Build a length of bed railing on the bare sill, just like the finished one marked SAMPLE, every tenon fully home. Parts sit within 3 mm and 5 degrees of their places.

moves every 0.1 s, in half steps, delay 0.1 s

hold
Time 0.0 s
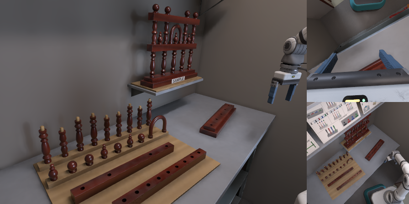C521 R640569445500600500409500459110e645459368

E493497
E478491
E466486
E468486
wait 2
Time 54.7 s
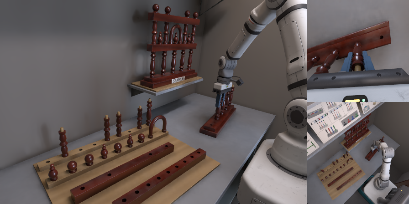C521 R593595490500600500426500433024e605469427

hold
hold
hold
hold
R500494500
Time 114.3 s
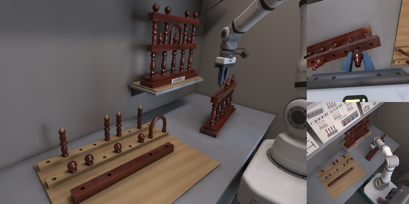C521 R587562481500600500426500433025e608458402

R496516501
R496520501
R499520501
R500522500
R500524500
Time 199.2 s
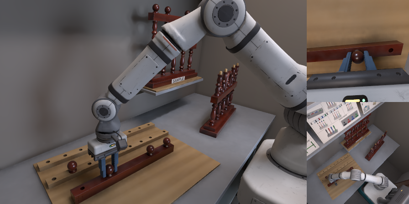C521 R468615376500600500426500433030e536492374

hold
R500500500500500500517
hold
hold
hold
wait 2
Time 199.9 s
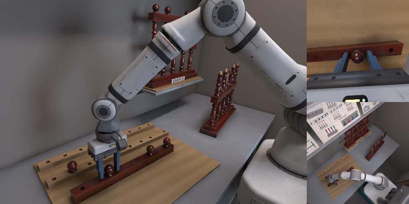C521 R468615376500600500426500433047e536492374

R500494500
R500478500
R493458501
R470444505
R438444512
R401460522
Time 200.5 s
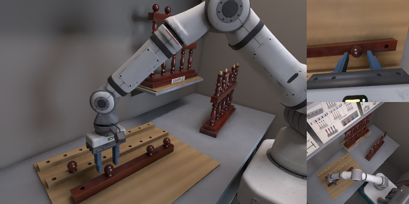C521 R466607376500600500426500433047e538490375

R383482525
R384504524
R408520518
R443530511
R473530506
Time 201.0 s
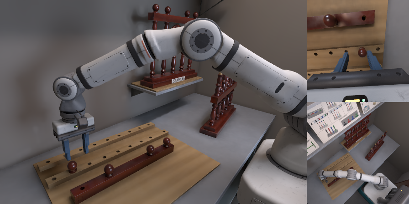C521 R440604382501600500426500433047e526509377

R491518502
R497506500
hold
hold
R499512501
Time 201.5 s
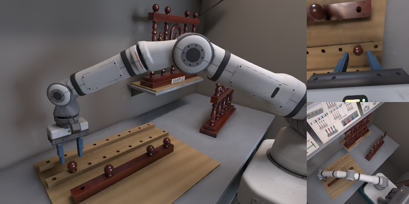C521 R436608382500600500426500433047e523515378

R499524501
R499538501
R499542499
R500538500
R500528500
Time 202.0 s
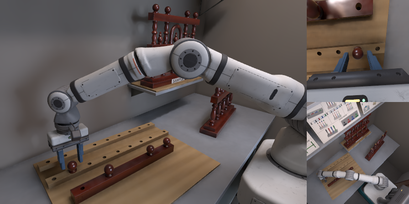C521 R436614383500600500426500433047e521519378

R500512500
hold
R500500500
hold
R501500501500500500460
R500500500500500500460
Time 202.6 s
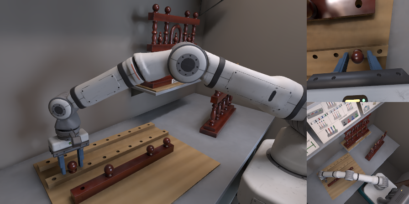C521 R436618383500600500426500433047e521521378

R500498500500500500460
R501500499500500500460
R501500499500500500466
hold
R500496500
R500480500
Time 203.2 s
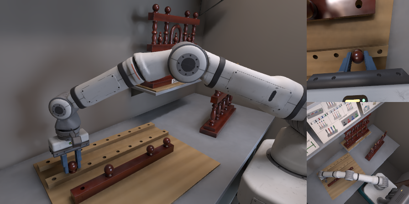C521 R436618383500600500426500433030e521521378

R500466500
R500472500
R500488500
hold
hold
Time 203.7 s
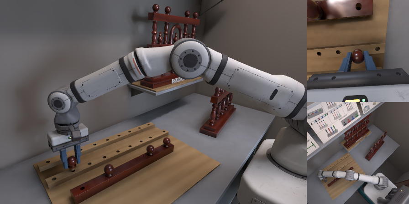C521 R436613383500600500426500433030e522519378

R508488490
R517476477
R535466452
R552464432
R558466421
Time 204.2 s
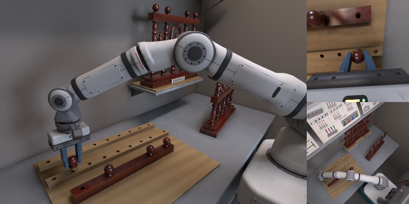C521 R439610378500600500426500433030e524512375

R555470424
R543484443
R529496460
R515502481499500499500
R505500493
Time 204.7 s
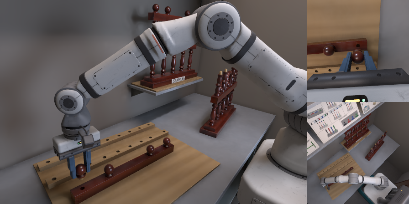C521 R451604362500600500426500433030e532499367

hold
hold
R500508500
R499514501
R499520501
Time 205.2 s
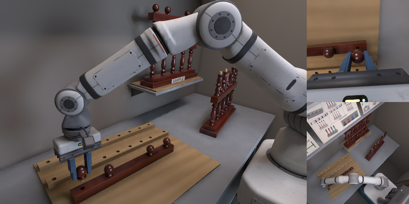C521 R452605361500600500426500433030e532499367

R499522501
R500522500
R500524500
R500522500
R500522500
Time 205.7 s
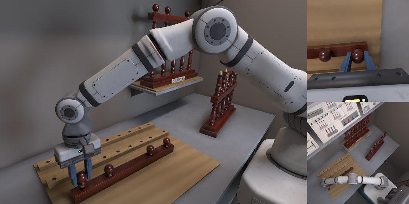C521 R451610361500600500426500433030e530502367

R500520500
R500518500
R500510500
R500504500
hold
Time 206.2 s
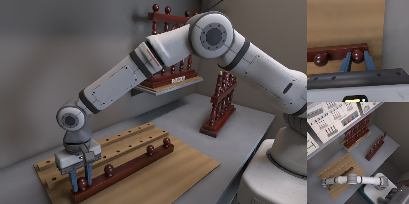C521 R451615361500600500426500433030e529504367

hold
R500500500
hold
hold
hold
R500500500500500500522
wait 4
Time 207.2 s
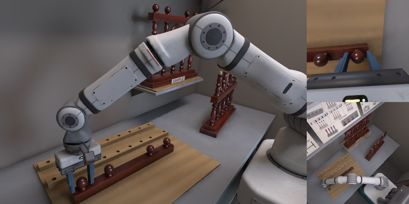C521 R451615361500600500426500433050e529504367

hold
R500492500
R500476500
R505458503500502500500
R516444512500510500500
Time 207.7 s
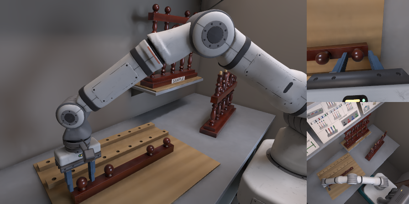C521 R451612361500600500426500433052e529503367

R524444521500524500500
R530460527500546500500
R532480530500564500500
R538492536500570500500
R546498542500572500500
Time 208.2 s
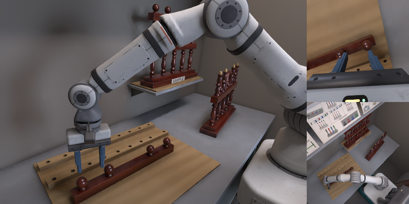C521 R458602367500600500407500463052e536493370

R553504547500572500500
R557510551501572499500
R558514553500570497500
R558518553499570499500
R553522550500572500500
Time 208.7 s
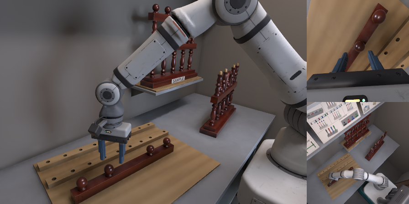C521 R472604380500600500403500526052e542485376

R546524542500570500500
R534524532501564499500
R526524523501550499500
R516528515500530500500
R511526509500512500500
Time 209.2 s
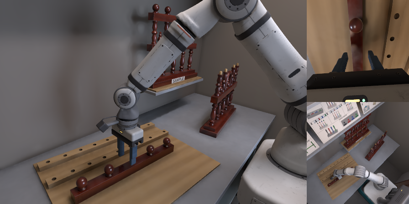C521 R482610388500600500431500572052e545483381

R505516506
hold
R500500500
hold
R500508497
R500524494
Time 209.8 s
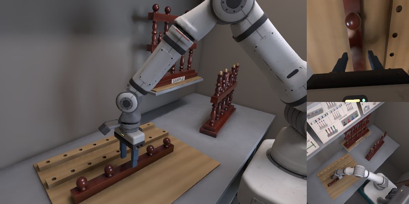C521 R483613390500600500432500574052e544484382

R502540493
R500542497
R501534499
R500518500
R500506500
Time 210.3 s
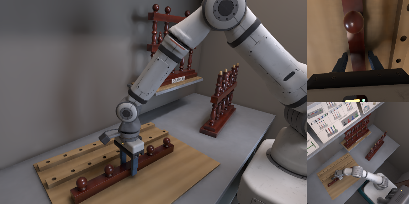C521 R483622389500600500432500574052e539489382

hold
hold
hold
R500498500500500500460
R500498500500500500460
R500500500500500500460
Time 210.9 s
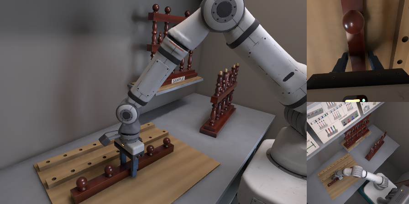C521 R483622389500600500432500574048e539489382

R501500499500500500460
R501500499500500500465
hold
R500498500
R500486500
R500468500
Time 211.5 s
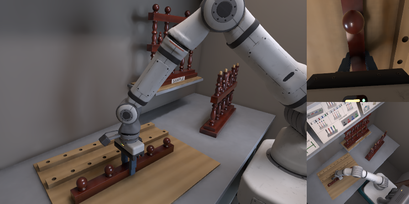C521 R483622389500600500432500574033e539489382

R501466501
R501480501
R500494500
hold
hold
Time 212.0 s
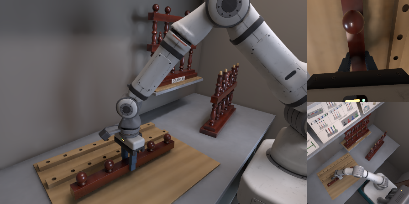C521 R483618389500600500432500574033e541486382

hold
R508484509
R520470522500498500500
R539456546
R556450565500496500500
R569444580
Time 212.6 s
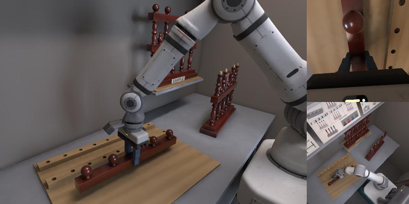C521 R487613393500600500432500573033e546482384

R577440589501496499500
R581440594501496499500
R583440595501496499500
R581440594501496499500
R581438594501496499500
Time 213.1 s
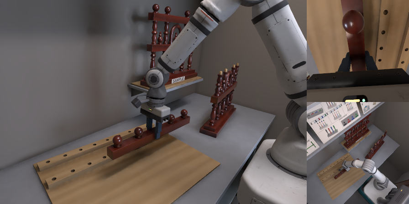C521 R506599416499600500429500570033e564470393

R581438594501496499500
R583440595501496499500
R580440595501494499500
R580440595
R580438595500496500500
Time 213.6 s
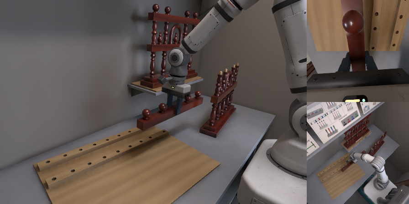C521 R527584439500600500426500567033e582462398

R581438596500496500500
R581438596501494499500
R580440595
R581440594501496499500
R580438595501496499500
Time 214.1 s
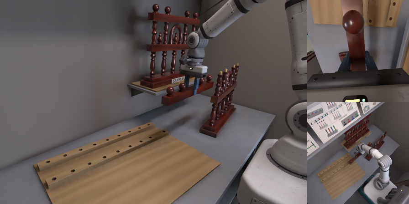C521 R547569463499600499423500564033e595459401

R581438596501494499500
R581438596
R581440596501496499500
R581440596501494499500
R580438595
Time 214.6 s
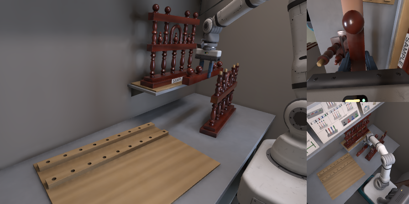C521 R568554488499600499420500561033e601460408

R579440593501496499500
R573446587501496499500
R565456576
R548472556501498499500
R533486537501498499500
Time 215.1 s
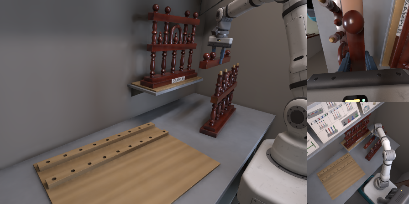C521 R587540510499600499418500557033e606465420

R516494518501498499500
R505496506
hold
hold
hold
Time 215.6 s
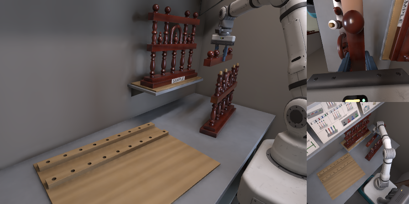C521 R592538515500600500417500556033e607467424

R513498491
R526500482
R535500474
R537500472
R540500472
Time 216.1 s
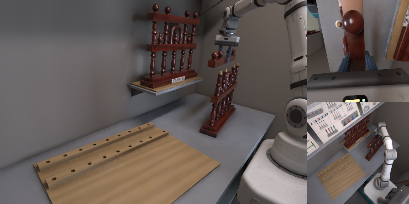C521 R597539511500600500417500556033e609466421

R538500474
R531502480
R518506487
R507508493
R503508497
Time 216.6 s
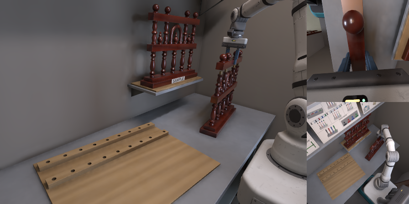C521 R604541506500600499417500556033e612463416

R501510499
R501514499
R500516500
R500514500
R500514500
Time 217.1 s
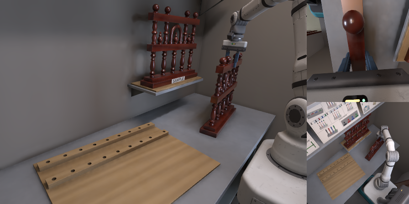C521 R604545506500600499417500556033e612463416

R500512500
hold
R500502500
hold
hold
R500498500500500500500
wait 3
R500500500500500500526
hold
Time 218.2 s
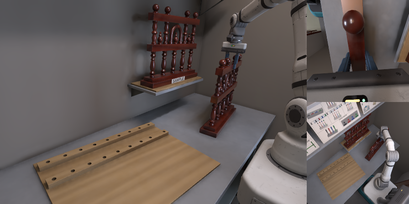C521 R604546506500600500417500556033e612463417

hold
hold
hold
hold
R500494500
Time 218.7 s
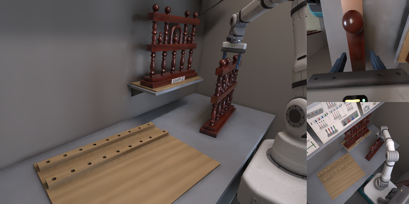C521 R604546506500600500417500556059e612463417

R500478500
R500458497
R500438497
R499420499500498500500
R492396497500494500500
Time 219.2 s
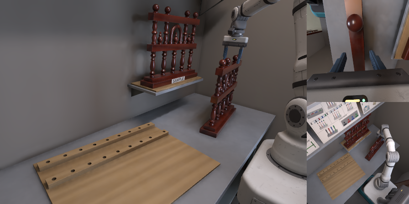C521 R604537506500600500417500556059e612462415

R471398486500490500500
R434432465500484500500
R402482451499482501500
R390526443499484501500
R391550442500486500500
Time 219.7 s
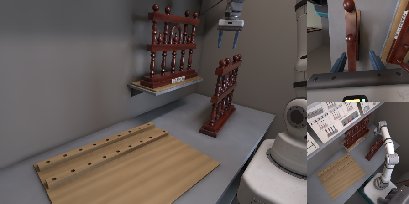C521 R589521499500600500411500546059e609460408

R393558438500486500500
R393558435500488500500
R395558431499488501500
R398558428500486503500
R399558427500486503500
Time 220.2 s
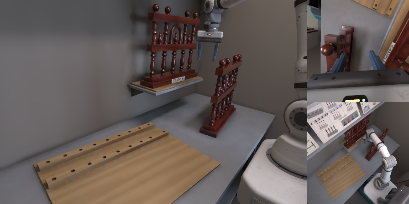C521 R562536482501600500407501536059e603458401

R402560424499488501500
R405560421500488500500
R407560417500486500500
R407558414499486501500
R411558413499488501500
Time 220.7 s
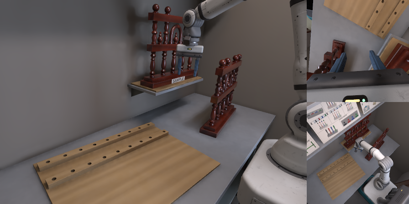C521 R537551462501600500403501524059e595458397

R413558412500488503500
R414558408500488503500
R417558405499486501500
R420558405499486501500
R423558402499488501500
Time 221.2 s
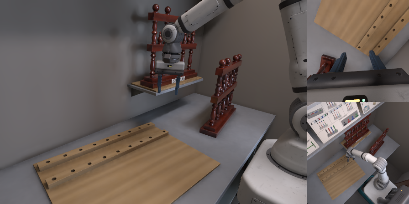C521 R515566438500600500401500512059e584461394

R427558404500488500500
R437558414500490500500
R450554432499492501500
R470546457499494501500
R484536479
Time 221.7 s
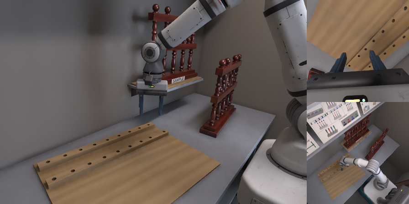C521 R499581417501600500400501503059e570466391

hold
hold
hold
R500500500
hold
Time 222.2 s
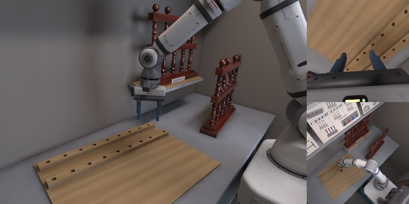C521 R498584416500600500400500503059e567468391

hold
hold
hold
hold
hold
